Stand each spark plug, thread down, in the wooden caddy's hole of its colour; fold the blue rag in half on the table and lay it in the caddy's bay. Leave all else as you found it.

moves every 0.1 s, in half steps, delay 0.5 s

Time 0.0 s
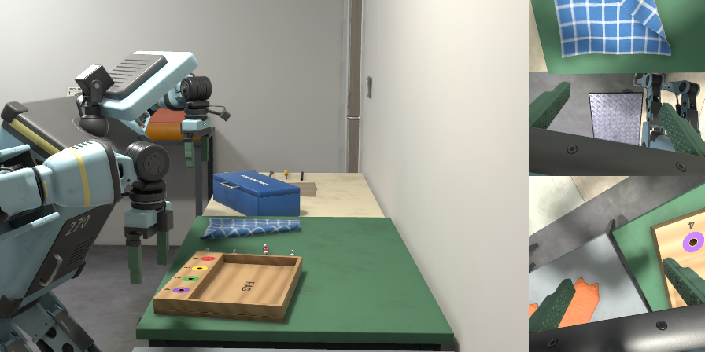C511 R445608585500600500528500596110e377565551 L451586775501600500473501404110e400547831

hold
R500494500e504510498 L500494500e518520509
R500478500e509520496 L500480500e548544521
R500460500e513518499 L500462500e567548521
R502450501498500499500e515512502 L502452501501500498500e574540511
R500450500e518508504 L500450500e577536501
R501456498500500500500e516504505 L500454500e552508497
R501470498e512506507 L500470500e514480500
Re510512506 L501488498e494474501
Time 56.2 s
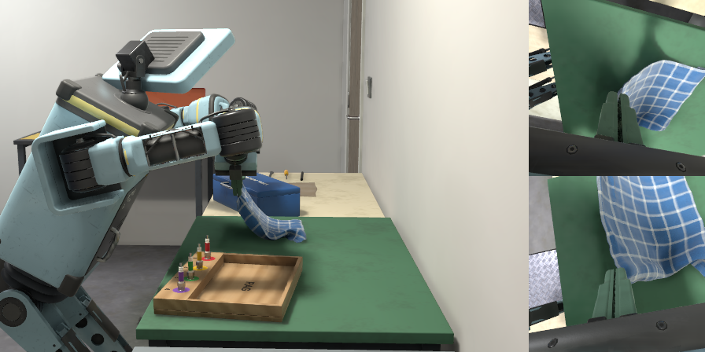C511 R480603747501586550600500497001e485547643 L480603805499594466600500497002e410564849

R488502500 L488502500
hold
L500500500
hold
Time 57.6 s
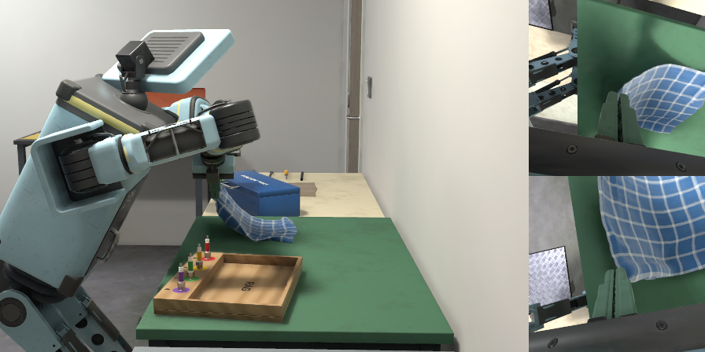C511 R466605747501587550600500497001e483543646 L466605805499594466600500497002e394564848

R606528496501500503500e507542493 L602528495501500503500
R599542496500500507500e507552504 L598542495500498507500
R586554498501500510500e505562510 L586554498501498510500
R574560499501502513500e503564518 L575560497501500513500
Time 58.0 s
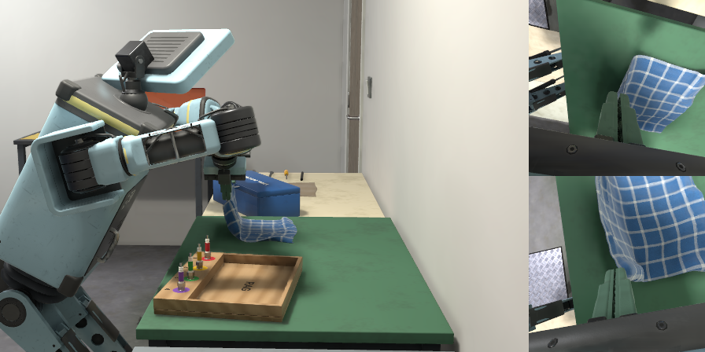C511 R478607747501587550600500497001e485549643 L478607805499594466600500497002e410564849

R562558499501502513500e500556523 L562560499501500513500
R555554499501500510500 L553556498501500510500
R549548497500500507500 L548550499500500507500e560512469
R543544499500500507500 L546544498500500507500
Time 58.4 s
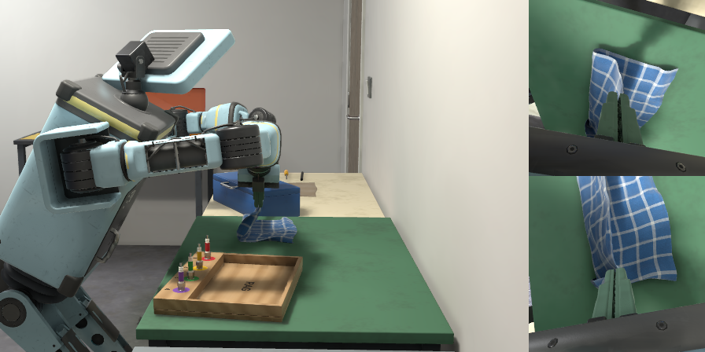C511 R501614746497587550600505498001e486560644 L500614804495594466600505498002e432567845

R536534499 L534534498501500506500
R523524500500500504525 L522526499502500504524
R512510500
L502502501
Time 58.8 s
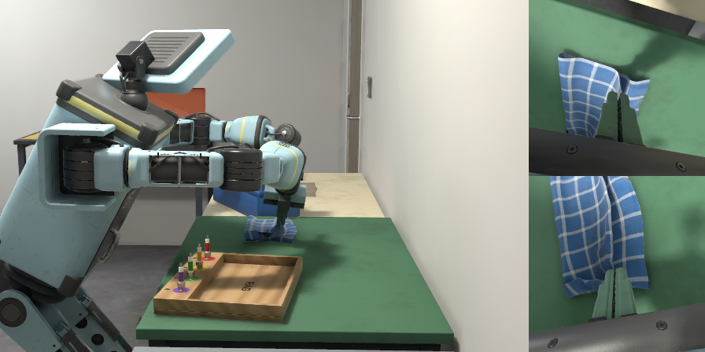C511 R514626745490586551599514497001e486572649 L513626803486593466599514498002e448571838

L500500500
hold
hold
R503490499 L503490499
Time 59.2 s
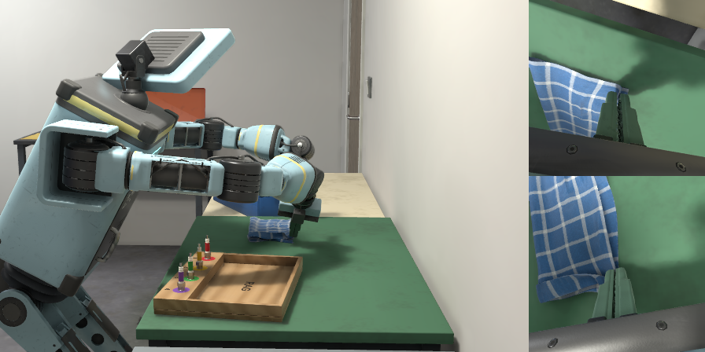C511 R520633745486585551598518498011e485576655 L520633803483593466598518497018e454573834

R504476500500500496500 L504476500499500497500
R504456500500500493500 L506456499500500493500
R496444500499500490506 L496444500499500490505
R464452501499500487500 L464452501499500487500
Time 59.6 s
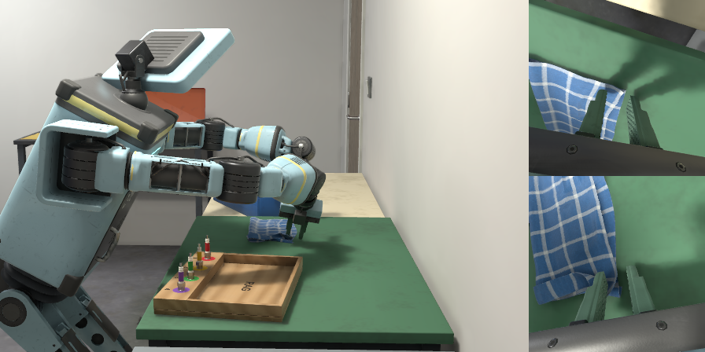C511 R520633745486585551598518498026e485576654 L520633803483593466598517498026e454573834

R428472502500500486504 L430472503500500486503
R406494503501500484500 L408492504499500483500
R405508502501500484500 L404508503499500483500
R415520501500500486500 L416522502498500485500
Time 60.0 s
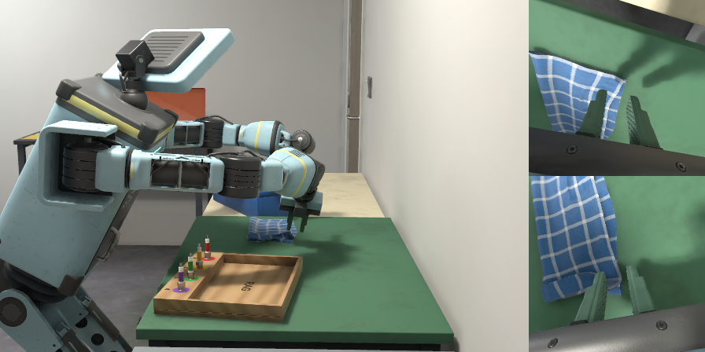C511 R521626745489586551599514497026e485573653 L521626803486593466599514497026e453571835

R431526501500500488500 L433526501497500489500
R452524501500500493500 L453522499498500492500
R471516501500500496500 L472514499
R486506500499500497500 L486508500
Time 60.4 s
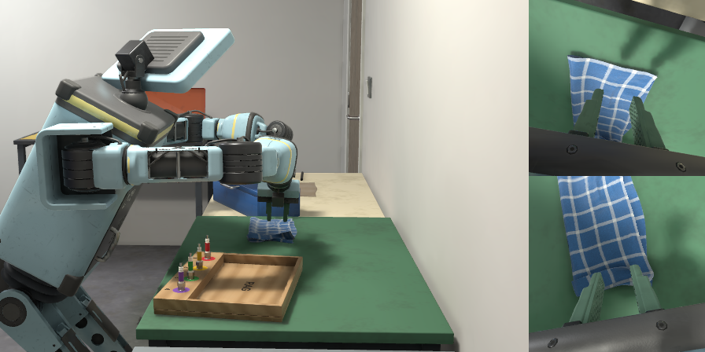C511 R503622746501586550600501497034e486562644 L503622804499594467600500498034e431568846

L496504500500500500500
hold
hold
R500510500e500500500 L499508497
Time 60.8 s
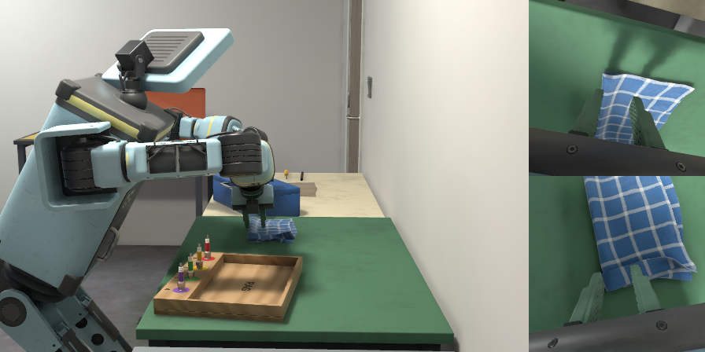C511 R492626746507586551600493497034e486560644 L492626804505594466600493498034e418566849

R497520501e500504507 L497520493
R494532501 L495532490
R493538500 L494538487
R496534500 L496532491
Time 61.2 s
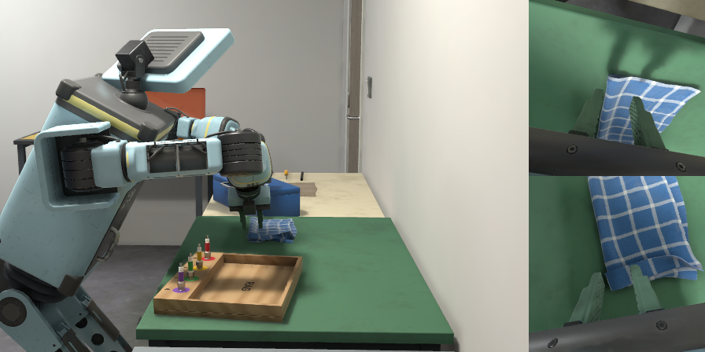C511 R492627746508586550600493497034e486559644 L491627804505594466600493498034e417566849

R498522499 L498522496
R500510500 L500512500
hold
R500506500
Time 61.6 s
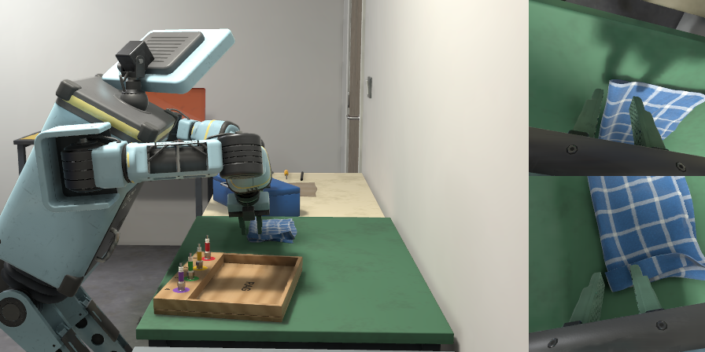C511 R491633746508586550600493497034e486562645 L490633802505594466600493498034e418567849

hold
R500506500499500502497 L500506500500500500496
R503506499 L502506501
R502506501499500502494 L504506500500500500491
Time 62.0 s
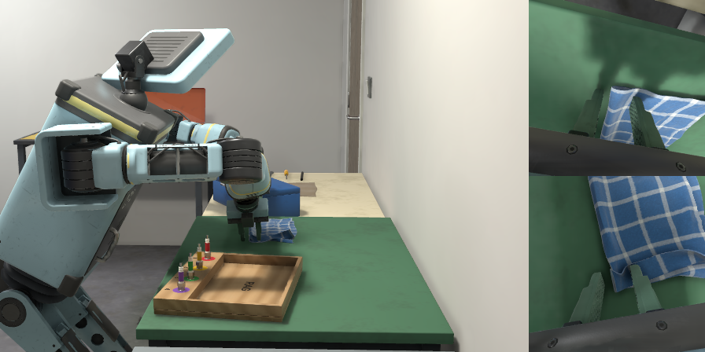C511 R491635746508586551600493497034e486564645 L490635801506594466600493498034e418568848

R503506499 L507506500
R503506499499500502493 L507506500500500500490
R504506500 L510506499
R504506500499498502492 L510506499499500502493
R507506500 L512506500
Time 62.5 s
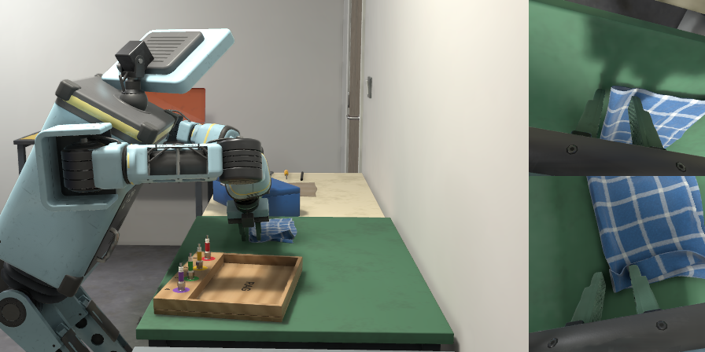C511 R491635746508586551600492497026e486564645 L491635801506594466600493498024e418568848

R510506499499500502497 L511508502
R510506499 L511506502501500498495
R510506499 L511506502
hold
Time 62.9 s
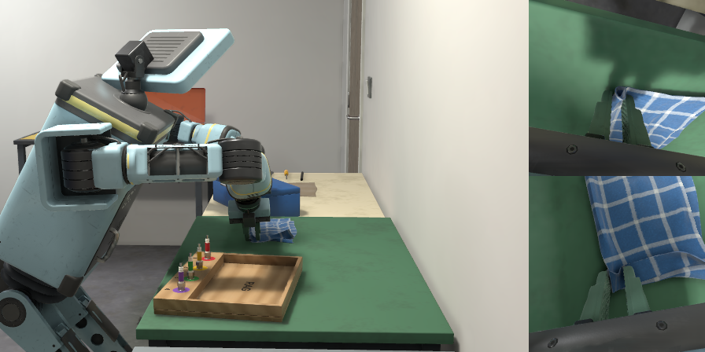C511 R492635746508586551600493497013e486564645 L492635801506594465600493498008e420568848

R507506500
R507502500 L506504501
R506500499 L506500501
hold
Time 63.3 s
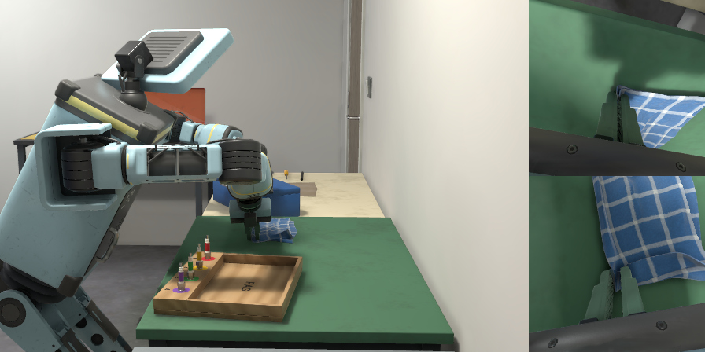C511 R492635746507586551600493498012e487564645 L493635801506594465600493498003e421568848

hold
hold
hold
hold
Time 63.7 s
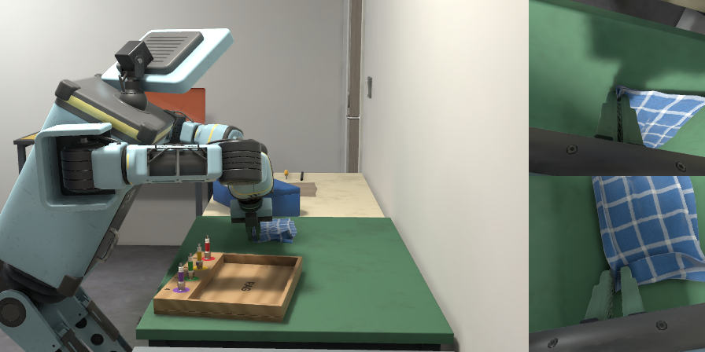C511 R493635746507586550600493498011e487564645 L494635801506594465600493498003e421568848

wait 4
R501500498
R501500491
R501500484
R499500476500500500497
R500498469
R500498467
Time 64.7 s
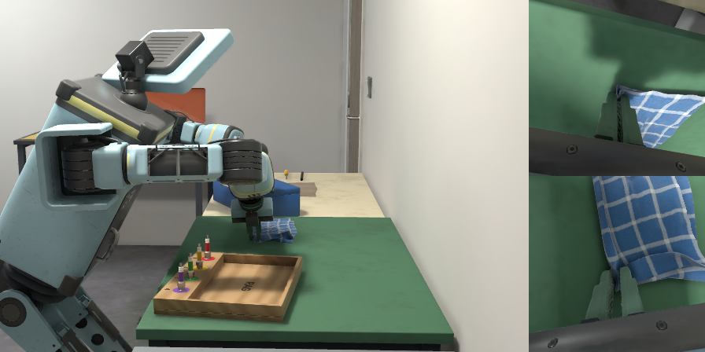C511 R493635746507586550600493497010e487564645 L494635801506594465600493498003e421568848

R500498467e499488471 L499500502502500501500
R498498473500500500497
R499498483
R500500493 L500502500
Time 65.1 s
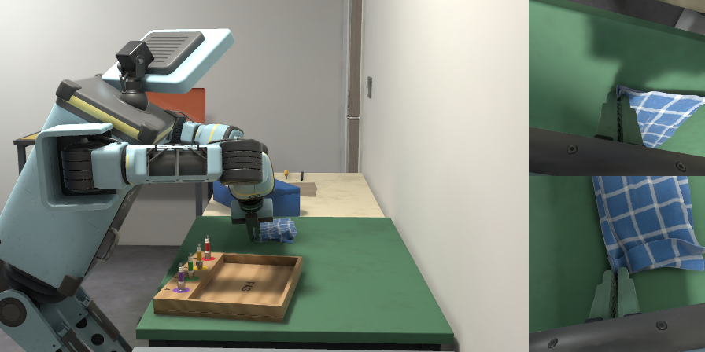C511 R493634741507586550600493497004e487563640 L494635801506594465600493498003e421568848

hold
hold
R500494500500508504500 L500500500
R503486499500518512510
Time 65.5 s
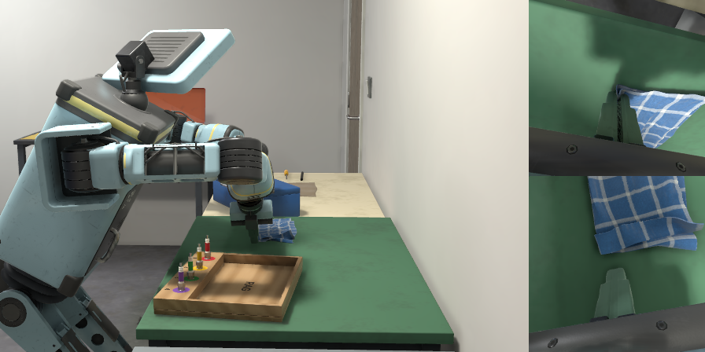C511 R493634735507586550600493497000e486562635 L494635801506594466600493498003e421568848

R509474501500532523509
R516466505498546534515
R528462508495560542500
R540464511495570546513
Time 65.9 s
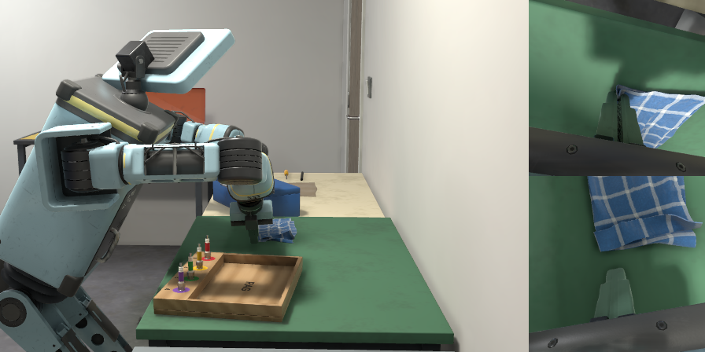C511 R493634735507586550600494495000e486562634 L494635801506594466600493498003e421568848

R553472514494576548500e500488531
R557480514491578549504
R559488516489578547500
R558496517490578546500
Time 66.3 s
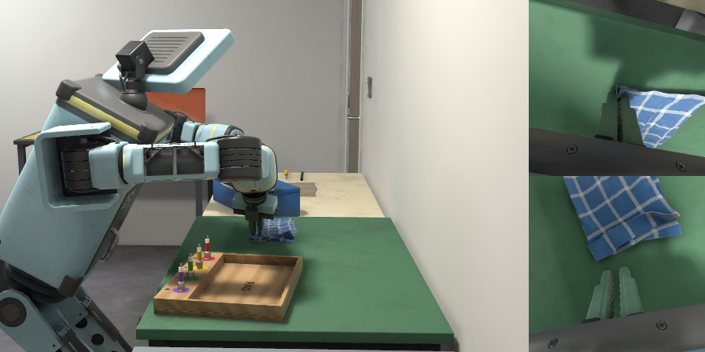C511 R497627736503588547591517463015e486560635 L494635801506594466600493498003e421568848

R552502516490568539500
R545508511490556531500
R532512508491534518500
R521514504495514508500
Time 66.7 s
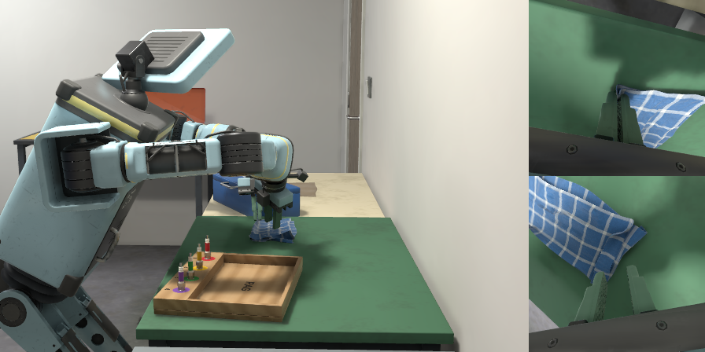C511 R508622739496591542545539420026e486559644 L494635801506594466600493498003e421568848

R511508502
hold
hold
hold
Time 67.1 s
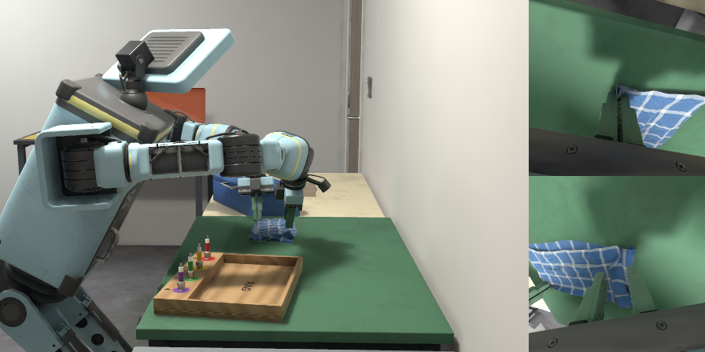C511 R518623741491592538499538408026e485562654 L494635801506594466600493498003e421568848

R501508503
R499516506
R495526511
R494532513
R495530508
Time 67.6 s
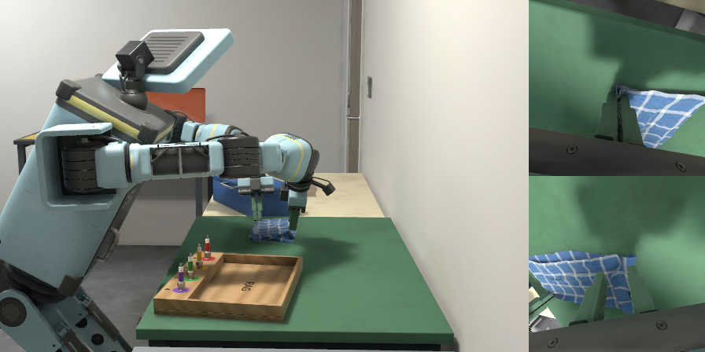C511 R519624742491592538498538407026e485563655 L494635801506594466600493498003e421568848

R497520505
R500510504
hold
hold
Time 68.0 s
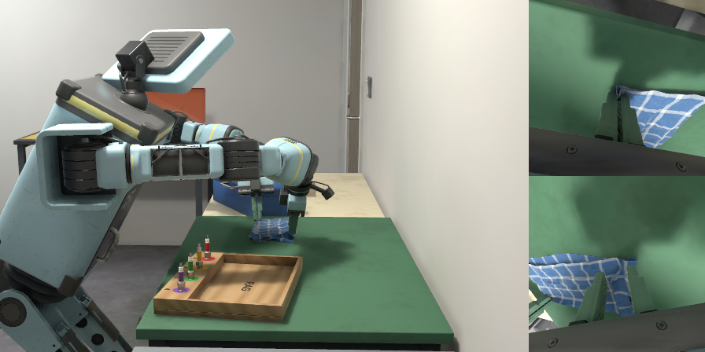C511 R518629744491592538498538407026e485566657 L494635801506594466600493498003e421568848

R498500499500500500474
hold
hold
hold
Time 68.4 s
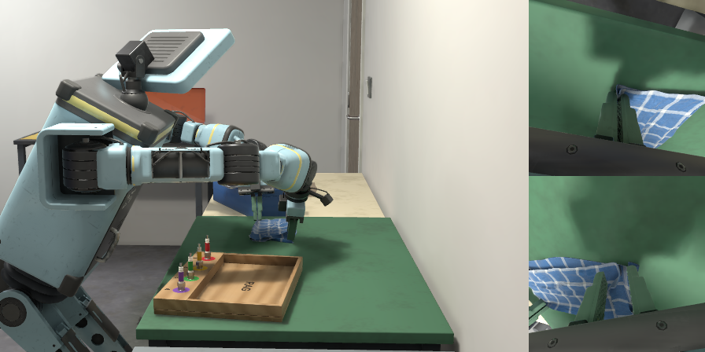C511 R518632744491592538498538407026e485568659 L494635801506594466600493498003e421568848

hold
hold
R500492500502492497500
R500482500503482492500
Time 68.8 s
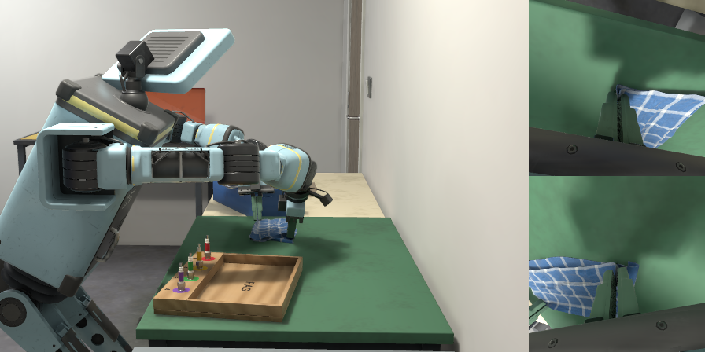C511 R518632744491592538498538407002e485567658 L494635801506594466600493498003e421568848

R496464500506466483500
R490448501509450475500
R483434501511436467500 L500496500
R474426500513426461500 L503492499
R468424499513420456500 L507482500501500503500
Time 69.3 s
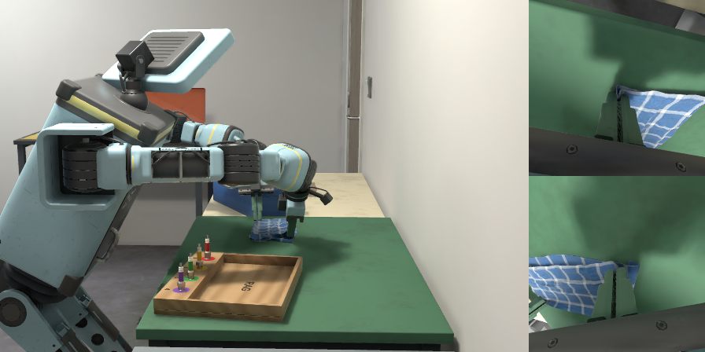C511 R518630744491592538505538408002e485567658 L494635801506594466600493498003e421568848

R463424498513420456500 L512470500500500504500
R461426499511420455500 L514462500500500504500
R458430500510422454500 L514460500501500506500
R460438501507434459500e496466476 L514460500501500506500
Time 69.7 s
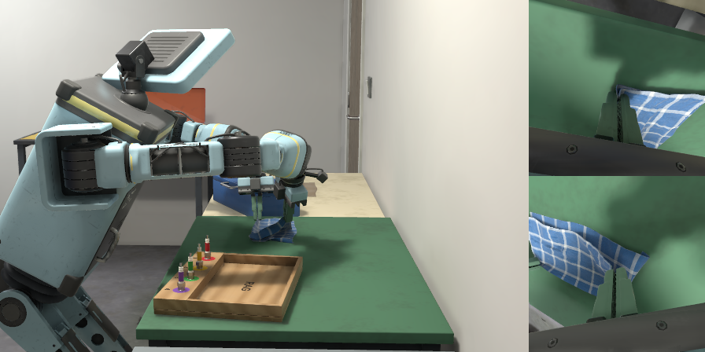C511 R514617744495591542553538424002e486560651 L494634801506594466600493498003e421568848

R465448499506448468500 L514462500501500506500
R474462500506470480500 L512468500500500504500
R481476500503488492500 L507478500
L504490500
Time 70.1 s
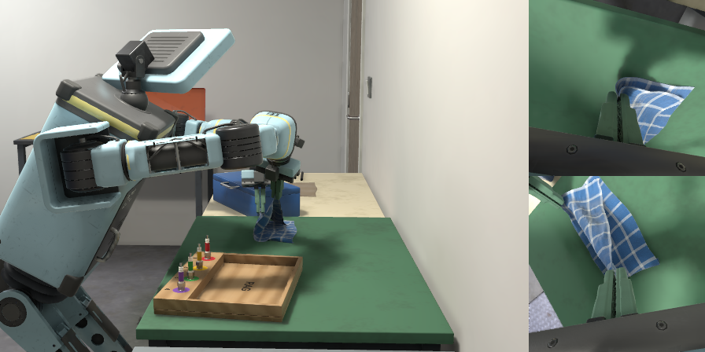C511 R506601744499588547595516472002e486553644 L497627801503594466600496498003e424568847

R497498501500500500500
R500500500
L500500500
hold
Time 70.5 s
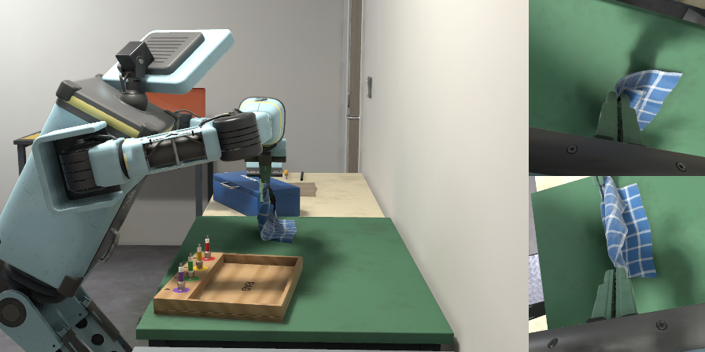C511 R500592744501587550600500498002e485549641 L499620801500594466600500498003e428568847

hold
hold
hold
R507494500 L506494499
R514486500 L513486499
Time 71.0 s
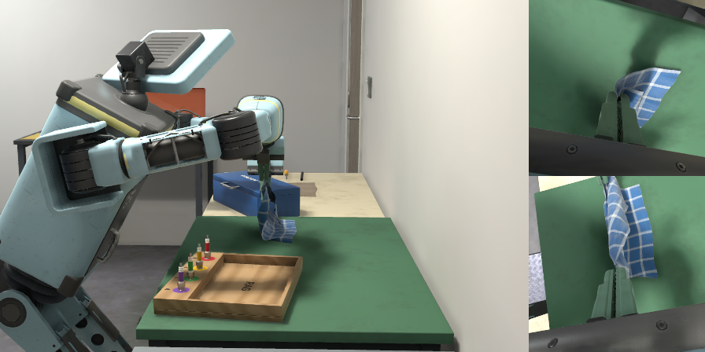C511 R499592744501587550600500498002e485548641 L500619801500594466600500498003e428568846

R523472500 L526476500
R535458501 L538466500
R549444500 L550452499502500501500
R558436498 L558444498
R562432499 L560442498e561484474
R561432500 L560442498
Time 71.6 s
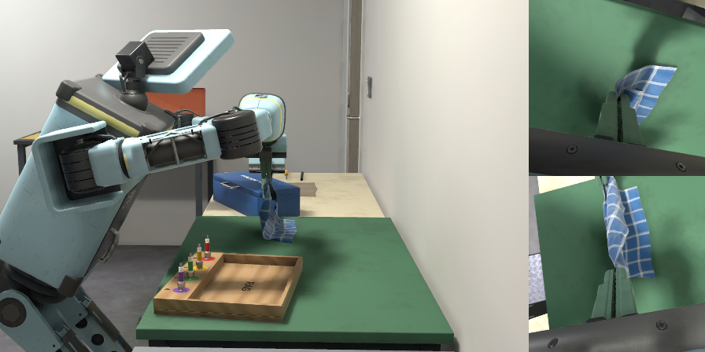C511 R502589744501587550600500497002e485548642 L502617801500594466600500498003e431568846

R552440500 L553448498
R542454498 L543458499
R529468499 L531472500
R516480501 L518482502
